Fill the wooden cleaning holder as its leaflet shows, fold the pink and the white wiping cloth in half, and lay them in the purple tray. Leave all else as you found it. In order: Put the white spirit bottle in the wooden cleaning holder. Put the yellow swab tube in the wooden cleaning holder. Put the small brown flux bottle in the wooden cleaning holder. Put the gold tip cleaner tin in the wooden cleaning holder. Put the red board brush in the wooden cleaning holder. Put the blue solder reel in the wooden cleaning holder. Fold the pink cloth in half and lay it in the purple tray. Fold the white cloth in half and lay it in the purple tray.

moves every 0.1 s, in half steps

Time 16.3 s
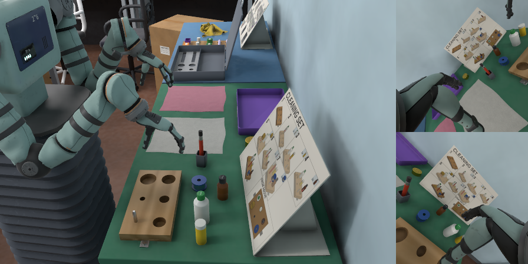C533 R474632446500600500599500484080t513490603i520589604m505590605e393630434 L463623527500600500401500516081t513510603i518411604m503410605e397635549

R497496500 L497498500
hold
R499498502i501500500
Rm501500500
Ri502500500m502500500
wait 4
R498498499i500499500
R506504495t500506501i500491501m500494500e504494475
R517512488500498500500t500511501i500486501m500488500e509488454
R534526478500496500500t500512501i500486501m500488500e513484450
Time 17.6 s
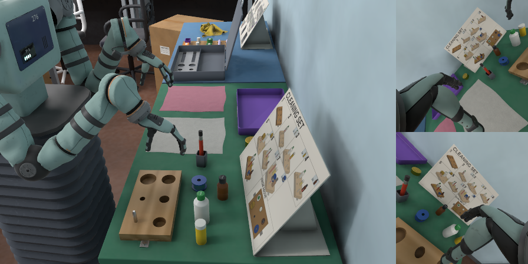C533 R476634445500600500599500485075t513495604i520581605m505584605e394629429 L463623527500600500401500516081t513510603i518411604m503410605e397635549

R550540467501494498500t500512500i500488500m500488500
R559546462501494498500t500511500i500489500m500488500
R560548460501494498500t500512500i500491500m500488500
R560546460500494497500t500506500i500496500m500495500
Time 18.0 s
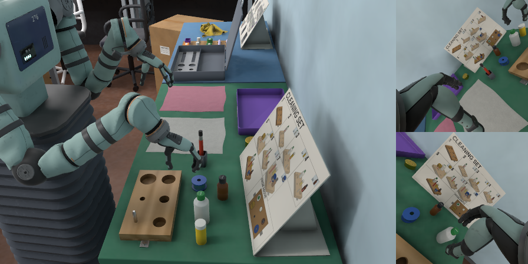C533 R489644437499600500599501489047t513508605i520567606m505569605e399624420 L463623526500600500401500516081t513510603i518411604m503410605e397635549

R555542464500494497500t500504500i500497500m500495500
R536530475t500503500
R520516487498498499500t500505499i500496499m500496499
R509506494t500501500i500499500m500499500
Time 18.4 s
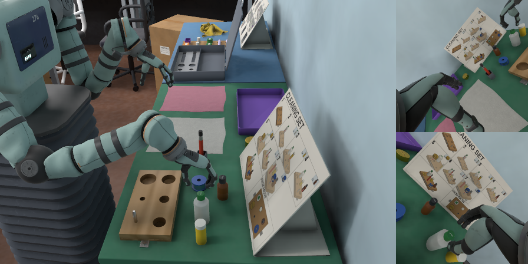C533 R497651431500600500600500492039t513513605i520564606m505565605e403620418 L463623526500600500401500516081t513510603i518411604m503410605e397635549

R504500498t500505500i500498500m500497500
R501498498t500499500i500502500m500500501 L499496502
hold
Rm500501500
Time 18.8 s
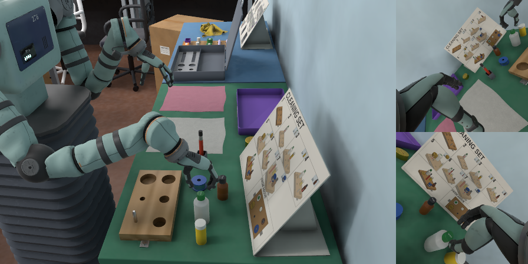C533 R499652430500600500600500492036t513515604i520564605m505563606e404620417 L463623527500600500401500516081t513510603i518411604m503410605e397635549

R499498502t500499500
hold
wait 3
R496496502
R496494502
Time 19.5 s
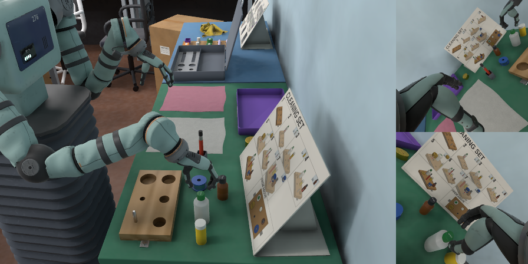C533 R498652431500600500600500492037t513514604i520564605m505564605e404620418 L463623527500600500401500516081t513510603i518411604m503410605e397635549

hold
hold
hold
R497506500
R497516500
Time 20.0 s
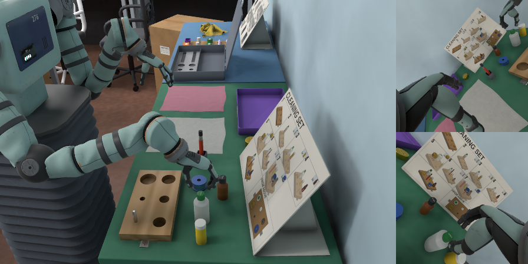C533 R498653431500600500600500492037t513514604i520564605m505564605e404620418 L463623527500600500401500516081t513510603i518411604m503410605e397635549

R500528500
R500536500503500500500
R499532502
R499520502
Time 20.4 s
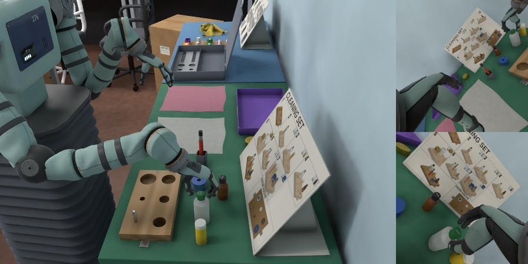C533 R498660431500600501600500492037t513514604i520564605m505564605e403621418 L463623527500600500401500516081t513510603i518411604m503410605e397635549

R497508500
hold
hold
R499496502
Rt500503500i500498500m500497500
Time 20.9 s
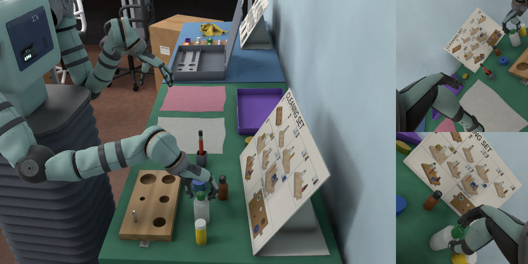C533 R498661431500600501600500492037t513514604i520564605m505564605e403621418 L463623527500600500401500516081t513510603i518411604m503410605e397635549

Rt500508500i500492500m500491500
Rt500512500i500489500m500488500
Rt500511500i500489500m500489500
Rt500506500i500495500m500494500
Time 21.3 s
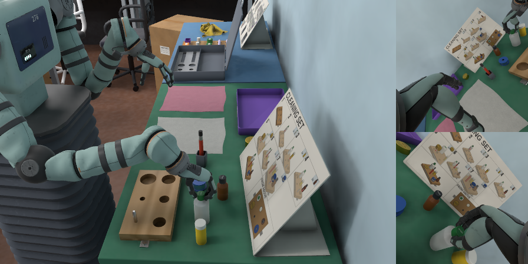C533 R498661431500600501600500492017t513524605i520554605m505553606e403621418 L463623527500600500401500516081t513510603i518411604m503410605e397635549

Rt500498500i500495500m500499500
Rt501506498i500498499m500496498
Rt501514495i499494498m500493496
R499496502t502518494m500492496
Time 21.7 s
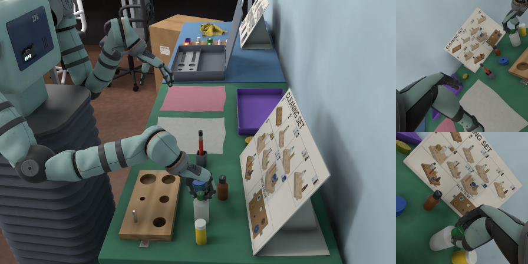C533 R498661431500600501600500492015t513525604i520553605m505552605e403621418 L463623527500600500401500516081t513510603i518411604m503410605e397635549

R498480503t501513496m500494497
R494462508t501513496i499494498m499493497
R478446529
R462438554t501514496i499493498m499492497
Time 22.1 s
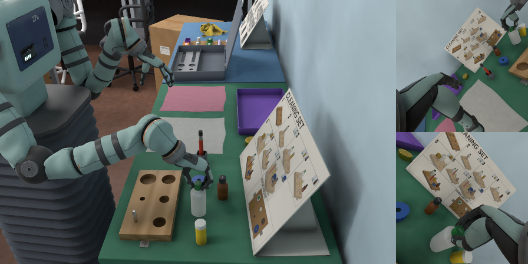C533 R496653435500600501600500492015t513525604i520553605m505552605e402622419 L463623526500600500401500516081t513510603i518411604m503410605e397635549

R448452576497498500500t501516495i499492498m500491497
R441474588t501518494i499491497
R438488593m500490496e473524532
R438496593i498491497e477516518
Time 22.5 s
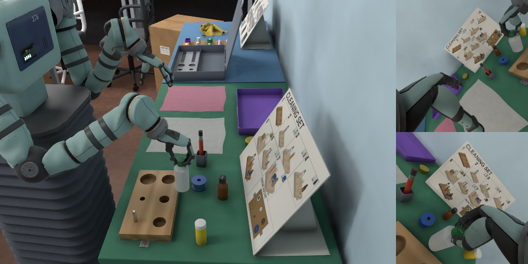C533 R485648451501600499600499493014t513525604i521552605m505552605e396627426 L463623527500600500401500516081t513510603i518411604m503410605e397635549

R439500592e485508506
R442504584e494502498
R460510557e497502498
R480512527
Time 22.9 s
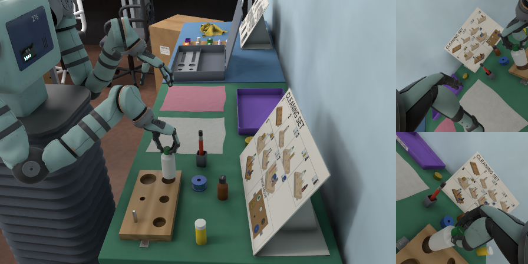C533 R474650468500600499600499493014t513525604i520552605m505551605e394628427 L463623527500600500401500516081t513510603i518411604m503410605e397635549

R490510513
R494506508
R495502504
hold
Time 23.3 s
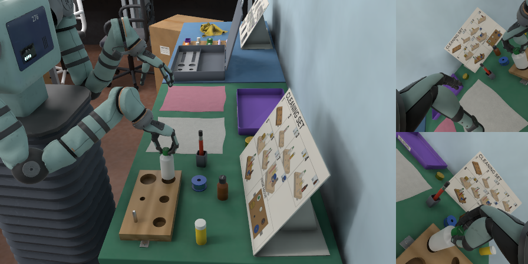C533 R473652470500600500600500493014t513525604i520552605m505551605e393629427 L463623527500600500401500516081t513510603i518411604m503410605e397635549

R497498500
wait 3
R497498500
R496504499500500497500
R497506498
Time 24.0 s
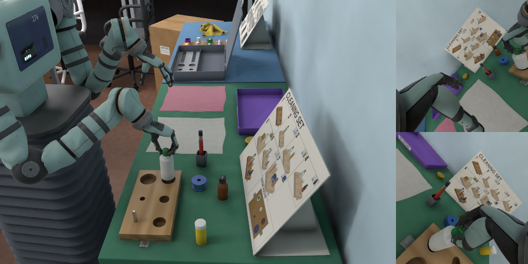C533 R472653470501600499600499493014t513525604i520552605m505551605e393629427 L463623527500600500401500516081t513510603i518411604m503410605e397635549

R497506498500500497500
R496508499500500497500
R497508500
R500508500
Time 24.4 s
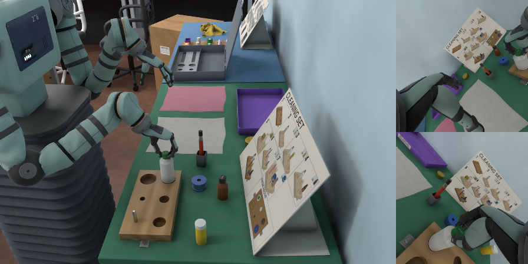C533 R472655469502600499600498493014t513525604i520552605m505551605e391630426 L463623527500600500401500516081t513510603i518411604m503410605e397635549

R500508500
R497508500
R497508500
R497506500
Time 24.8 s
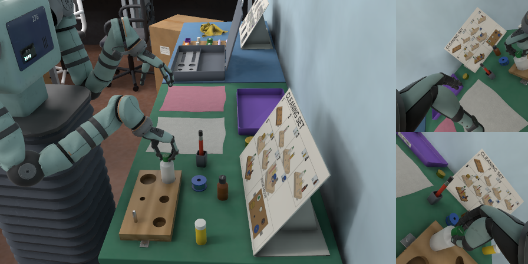C533 R472658469502600499600498493014t513525604i520552605m505551605e391630426 L463623527500600500401500516081t513510603i518411604m503410605e397635549

R497506500
R499508502
R499506502
hold
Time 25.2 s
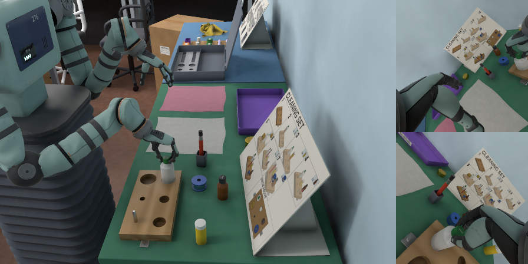C533 R472660469502600499600498493014t513525604i520552605m505551605e391630425 L463623527500600500401500516081t513510603i518411604m503410605e397635549

hold
Rm500491496
Rt500509498i499496499m500496498
R497498500t500499500i500501500m499500500
Rm500501500
R498496499t500498500i500502500m500502500
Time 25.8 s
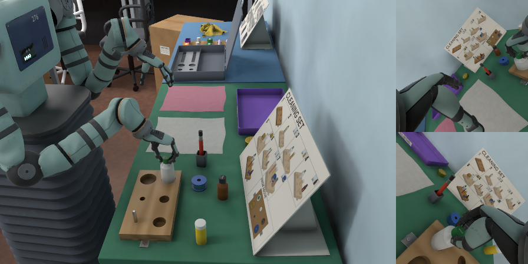C533 R472660469502600499600498493017t513523604i520554605m505553606e391630425 L463623527500600500401500516081t513510603i518411604m503410605e397635549

R498480499t500498500i500502500m500502500
R501466496t500497500i500503500m500503500
R515466466t500491500i500509500m500510500e514488478
R530474433t500489500i500512500m500513500e518480456
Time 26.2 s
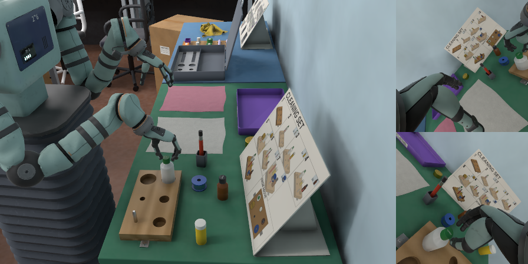C533 R475654464502600499600498493029t513518604i520560605m505559606e392629424 L463623527500600500401500516081t513510603i518411604m503410605e397635549

R539490412t500491500e514474445
R542506401502500501500
R544512398
R543514400499502502500
